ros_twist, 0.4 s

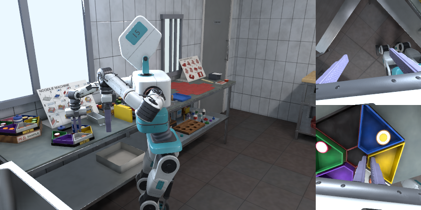R 520 -89 895, -1 0 -100, -98 -18 1, 14. L 300 320 1106, 0 0 -100, 0 -100 0, 128. Base. Camera 250 1572 1626, -15 -93 -32, -99 16 0

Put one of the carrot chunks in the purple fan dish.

right_twist: {linear: {x: -0.041, y: -0.101, z: 0.123}, angular: {x: 0.00, y: 0.00, z: 0.06}}
right_gripper: {position: 0.038}
left_twist: {linear: {x: 0.000, y: 0.000, z: 0.000}, angular: {x: 0.00, y: 0.00, z: 0.00}}
left_gripper: {position: 0.128}
cmd_vel: {linear: {x: 0.000, y: 0.000}, angular: {z: 0.000}}
